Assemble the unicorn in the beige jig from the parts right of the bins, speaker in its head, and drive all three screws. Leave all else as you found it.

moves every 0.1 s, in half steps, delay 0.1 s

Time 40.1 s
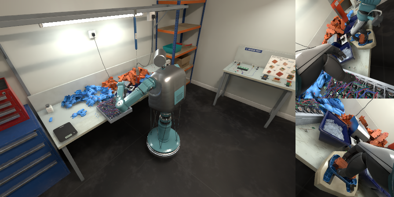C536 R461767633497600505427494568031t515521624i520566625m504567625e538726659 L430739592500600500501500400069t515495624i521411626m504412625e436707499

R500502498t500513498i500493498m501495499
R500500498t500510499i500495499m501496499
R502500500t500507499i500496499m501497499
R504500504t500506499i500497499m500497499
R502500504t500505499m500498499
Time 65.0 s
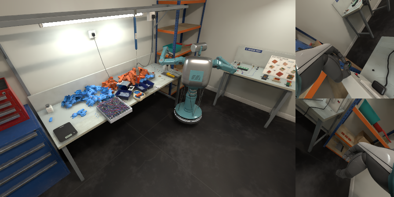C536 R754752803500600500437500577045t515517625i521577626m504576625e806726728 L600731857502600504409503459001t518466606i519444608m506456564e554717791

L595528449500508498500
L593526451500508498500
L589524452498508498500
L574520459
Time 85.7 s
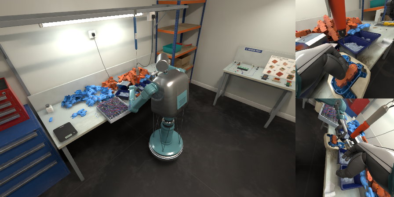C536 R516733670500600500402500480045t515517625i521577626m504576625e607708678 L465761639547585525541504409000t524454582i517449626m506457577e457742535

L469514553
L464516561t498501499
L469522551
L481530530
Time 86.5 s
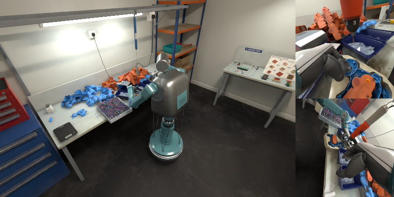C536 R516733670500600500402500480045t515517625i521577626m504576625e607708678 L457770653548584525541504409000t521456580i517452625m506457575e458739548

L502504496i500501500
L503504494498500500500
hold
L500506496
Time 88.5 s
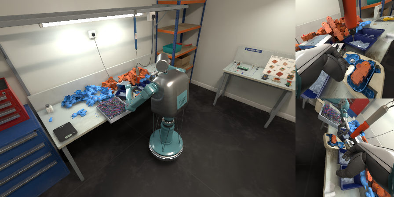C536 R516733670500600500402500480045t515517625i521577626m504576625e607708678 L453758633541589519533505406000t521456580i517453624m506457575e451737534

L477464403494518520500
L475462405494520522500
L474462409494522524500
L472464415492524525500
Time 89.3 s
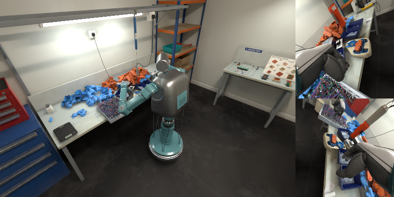C536 R516733670500600500402500480045t515517625i521577626m504576625e607708678 L441743593509600503499503400000t521456580i517453624m506457575e439719500

L482480452495514516500
L489486469497510510500
L495494485497506506500
hold
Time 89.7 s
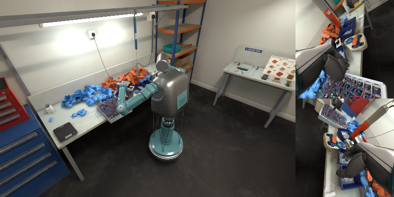C536 R516733670500600500402500480045t515517625i521577626m504576625e607708678 L438739585500600501491501400000t521456580i517453624m506457575e439713494

hold
hold
B500504500
B500511500
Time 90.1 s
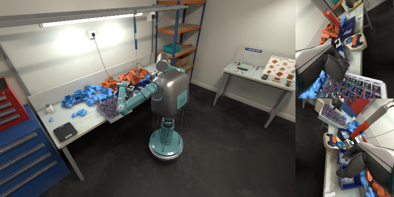C536 R516733670500600500402500480045t515517625i521577626m504576625e606708677 L438739585500600500491500400000t521456580i517453624m506457575e438713493

B501520500
L498500498 B502529500
B502536500
B502543501
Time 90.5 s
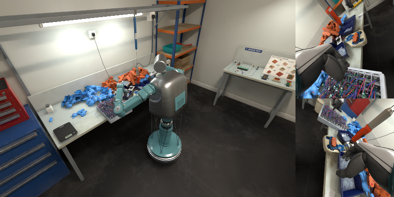C536 R509733663500600500402500480045t515517625i521577626m504576625e601708672 L431739578500600500491500400000t521456580i517453624m506457575e433713488

B502549501
B502554500
B502559500
B502563500
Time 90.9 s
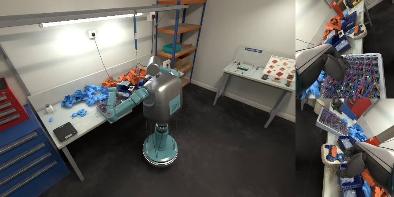C536 R491733645500600500402500479045t515517625i521577626m504576625e581708652 L413739560500600500491500400000t521456580i517453624m506457575e413713468

B503566500
B503568501
B503569501
B503569500
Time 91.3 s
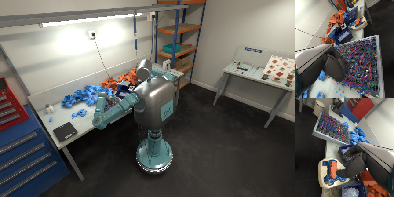C536 R472733626500600500402500479045t515517625i521577626m504576625e565708637 L394739541500600500491500400000t521456580i517453624m506457575e397713452

B503568500
B503566501
B503563501
B502559500
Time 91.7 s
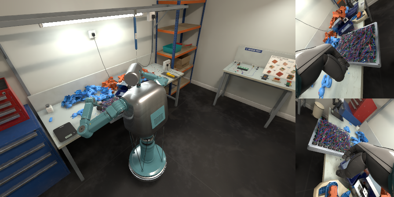C536 R448733603500600500402500479045t515517625i521577626m504576625e538708611 L370739518500600500491500400000t521456580i517453624m506457575e371713426

B502554500
B502549500
B502543500
B501536500
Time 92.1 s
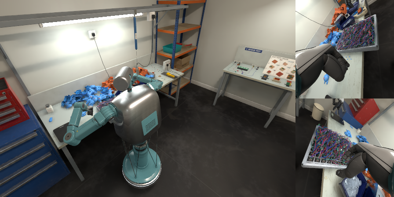C536 R432733587500600500402500479045t515517625i521577626m504576625e522708595 L354739502500600500491500400000t521456580i517453624m506457575e355713410

B501528501
B501520501
B501512500
B500505500
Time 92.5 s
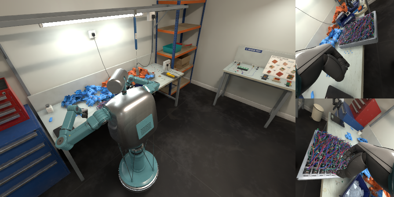C536 R425733580500600500402500479045t515517625i521577626m504576625e515708588 L347739495500600500492500400000t521456580i517453624m506457575e348713403

B501502506
B503504516
B505508527
B507512537
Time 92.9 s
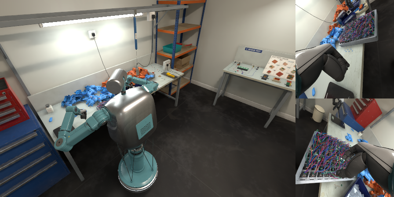C536 R420733579500600500403500476045t515517625i521577626m504576625e512708589 L345739491500600500495500400000t521456580i517453624m506457575e349713401

B508515547
B509517555
B510519562
B512521568
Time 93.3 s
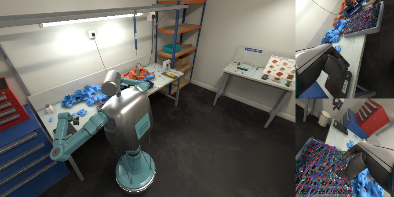C536 R396733568500600500408500461045t515517625i521577626m504576625e487708592 L335739470500600500510500400000t521456580i517453624m506457575e352713383

B512522573
B513523576
B513524577
B513524577
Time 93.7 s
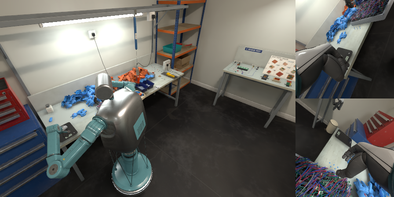C536 R363733545500600500419500442045t515517625i521577626m504576625e448708590 L326739436500600500532500405000t521456580i517453624m506457575e362713356

B512524576
B512523574
B511521569
B510519563
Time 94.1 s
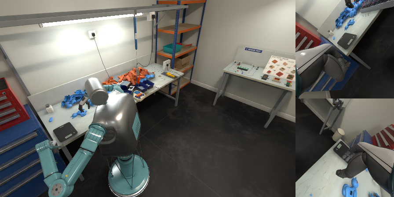C536 R337733515500600500435500424045t515517625i521577626m504576625e408708578 L326739400500600500553500415000t521456580i517453624m506457575e379713330

B510517557
B509515549
B507512539
B505509529
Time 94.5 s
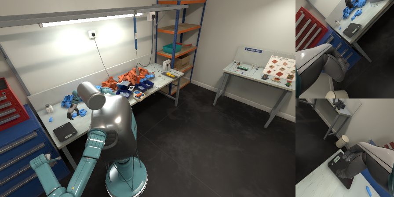C536 R321733488500600500449500414045t515517625i521577626m504576625e377708560 L331739373500600500567500426000t521456580i517453624m506457575e399713311

B503506519
B501502509
hold
hold
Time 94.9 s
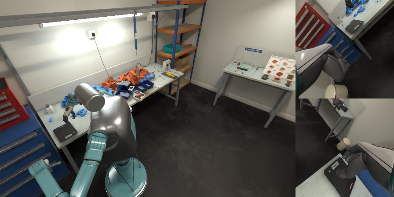C536 R319733482500600500452500412045t515517625i521577626m504576625e371708556 L333739367500600500570500429000t521456580i517453624m506457575e403713309

hold
hold
hold
hold
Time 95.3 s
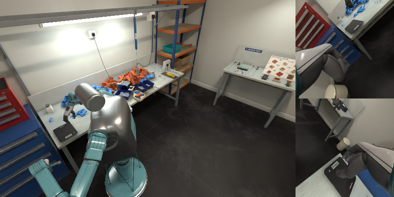C536 R319733482500600500452500412045t515517625i521577626m504576625e372708556 L333739368500600500570500429000t521456580i517453624m506457575e403713309

R493506535t500496500i500504500m500505500
R485512571t500490500i500510500m500510500
R481516597t500485500i500515500m500515500
R478518604t500483500i500517500m500517500
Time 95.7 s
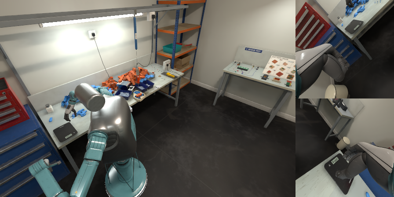C536 R316735495500600500452500412062t515508625i521586626m504585625e379703562 L333739368500600500570500429000t521456580i517453624m506457575e403713309

R476520608500502500500
R475520610
R477522610
R478524608t500499500
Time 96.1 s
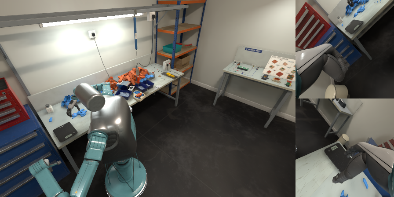C536 R311740519500600499451499413086t515496625i521597626m504597625e386695567 L333739368500600500570500429000t521456580i517453624m506457575e403713309

R478532606500500500500
R478542602
R481556595
R482564589
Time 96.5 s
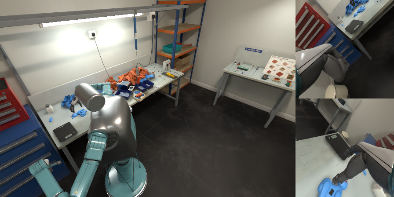C536 R307748541500600498451499413086t515496625i521597626m504597625e386698566 L333739368500600500570500429000t521456580i517453624m506457575e403713309

R483574577502502500500
R484574565
R490558545502500500500
R493538527
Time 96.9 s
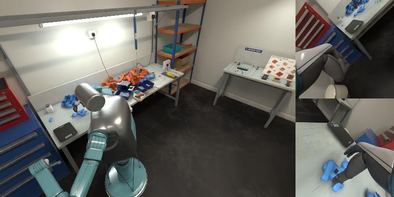C536 R304762554500600498450498413086t515496625i521597626m504597625e382706562 L333739368500600500570500429000t521456580i517453624m506457575e403713309

R497518514
hold
hold
R500500500
hold
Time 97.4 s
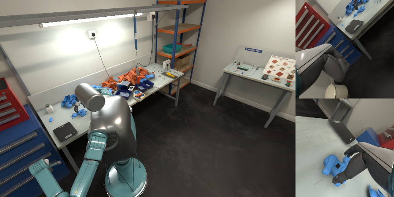C536 R303765556500600499451499413086t515496625i521597626m504597625e379708560 L333739368500600500570500429000t521456580i517453624m506457575e403713309

hold
R496518498502498500500t500504500i500497500m500495500
R494538495
R494546495i500497500m500495500
R496542498502500500500t500503500i500497500m500495500
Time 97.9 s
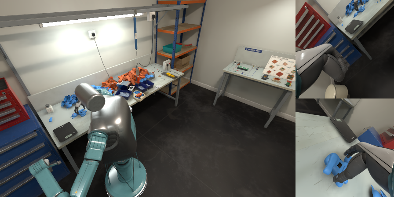C536 R303771556500600500451500413079t515500625i521594626m504593625e377712558 L333739368500600500570500429000t521456580i517453624m506457575e403713309

R498534498t500503500m500495500
R498524498t500503500i500497500m500495500
R498512500t500503500i500497500m500495500
Rt500503500m500495500
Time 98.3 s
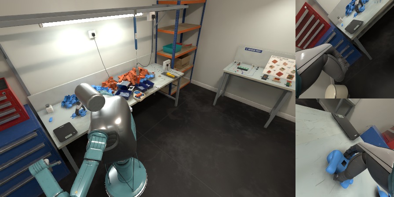C536 R302777556500600501452500413072t515503625i521591626m504588625e376714556 L333739368500600500570500429000t521456580i517453624m506457575e403713309

Rt500503500i500497500m500495500
Rt500503500i500497500m500495500
Rt500503500m500495500
Rt500503500i500497500m500495500
